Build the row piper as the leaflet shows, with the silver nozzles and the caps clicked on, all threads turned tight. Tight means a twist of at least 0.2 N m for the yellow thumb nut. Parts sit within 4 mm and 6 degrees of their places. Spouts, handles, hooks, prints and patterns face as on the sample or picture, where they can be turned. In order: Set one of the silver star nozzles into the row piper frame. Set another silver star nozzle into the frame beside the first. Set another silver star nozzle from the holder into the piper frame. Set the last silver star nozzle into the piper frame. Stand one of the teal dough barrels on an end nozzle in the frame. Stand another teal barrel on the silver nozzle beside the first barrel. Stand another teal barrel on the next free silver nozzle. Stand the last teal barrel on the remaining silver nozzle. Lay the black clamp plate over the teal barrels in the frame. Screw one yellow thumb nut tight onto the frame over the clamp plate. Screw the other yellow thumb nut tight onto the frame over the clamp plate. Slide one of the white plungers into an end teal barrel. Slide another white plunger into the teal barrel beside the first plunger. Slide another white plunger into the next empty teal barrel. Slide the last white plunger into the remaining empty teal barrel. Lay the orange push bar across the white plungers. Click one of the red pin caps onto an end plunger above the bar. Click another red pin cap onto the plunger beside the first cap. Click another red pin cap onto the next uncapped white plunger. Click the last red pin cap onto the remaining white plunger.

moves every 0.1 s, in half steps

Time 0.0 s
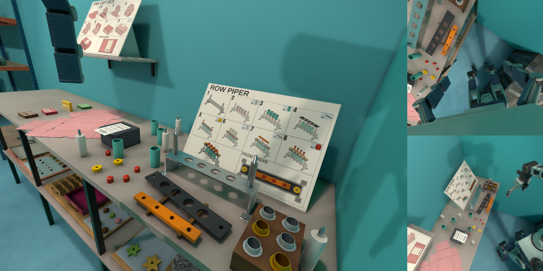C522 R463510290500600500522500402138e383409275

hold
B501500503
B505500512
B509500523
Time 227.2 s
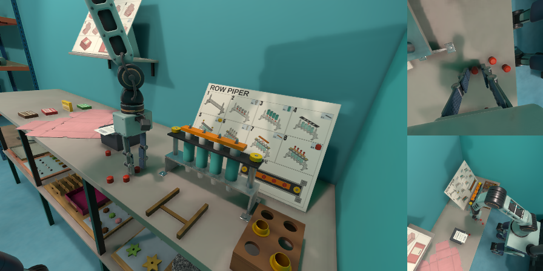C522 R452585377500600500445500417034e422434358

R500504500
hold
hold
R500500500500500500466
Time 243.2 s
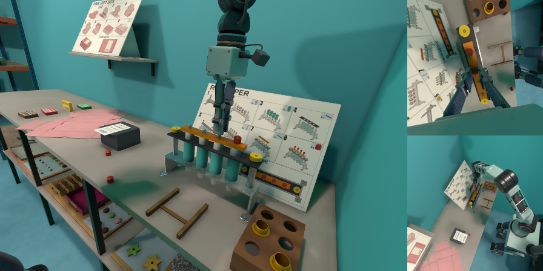C522 R515539360500600500445500417017e439428340

R500510500
R500512500
R500512500
R500510500
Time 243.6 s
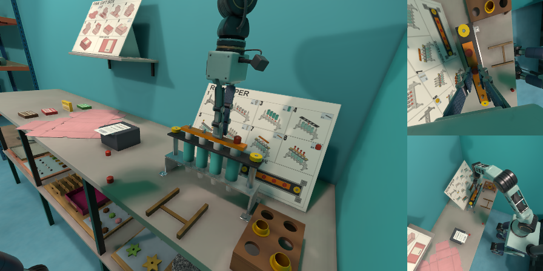C522 R515541360500600500445500417017e439429340

R500512500
R500500500
hold
hold
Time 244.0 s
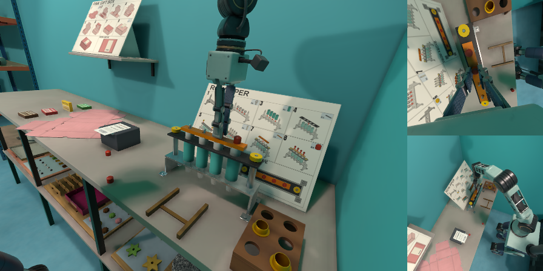C522 R515541360500600500445500417017e439429340

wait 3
R500502500
R500506500
R500510500
R500514500
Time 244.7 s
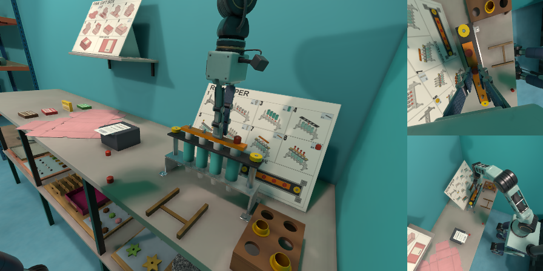C522 R515541360501600500445501417017e440429340

R500520500499502502500
R500524500
R500528500
R499532502
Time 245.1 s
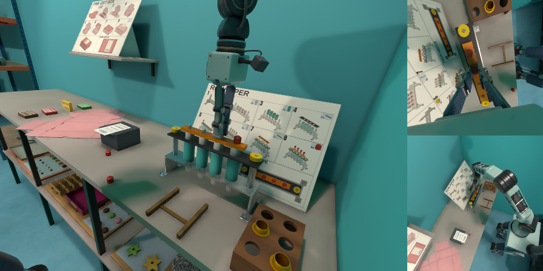C522 R515541360500600501444501417017e440429341

R500536500
R502502501
R500502500
R500502500500500500500
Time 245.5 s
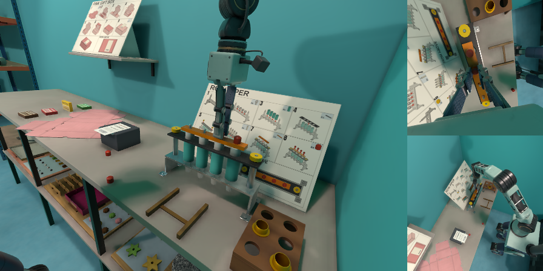C522 R515541361500600500444500417017e440430341

hold
hold
hold
R498502499499500502512
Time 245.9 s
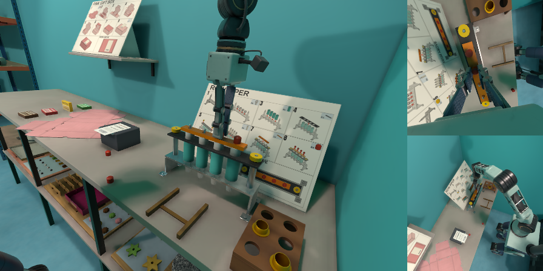C522 R515541360500600500444500417018e440429341

hold
hold
hold
R500494500500500500504
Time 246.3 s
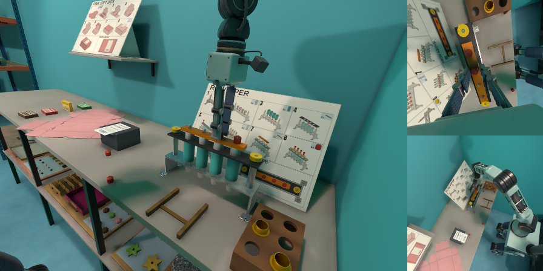C522 R515542360500600500444500417030e440429341

R500478500
R495462502
R479458500
R462466500
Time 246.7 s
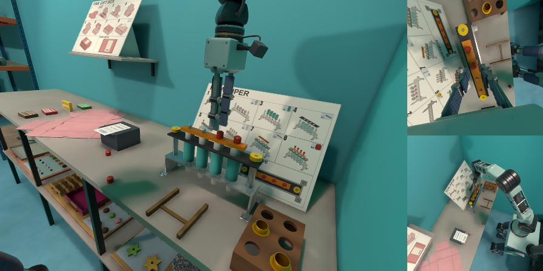C522 R512534360500600500444500417034e437426339

R434490501
R413516501
R406534502
R406542502
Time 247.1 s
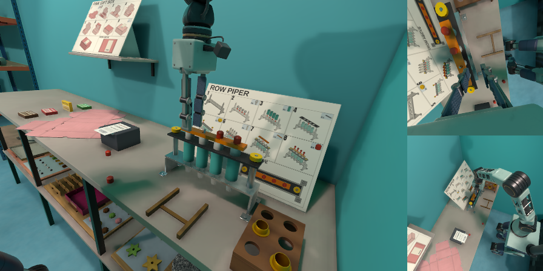C522 R493538361500600500444500417034e426419335

R404546501
R404548501
R406548502
R406548502
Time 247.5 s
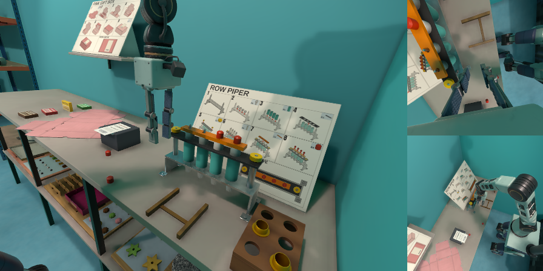C522 R472549361500600500444500417034e418416333

R404548501
R406546502
R406548502499498502500
R409550501
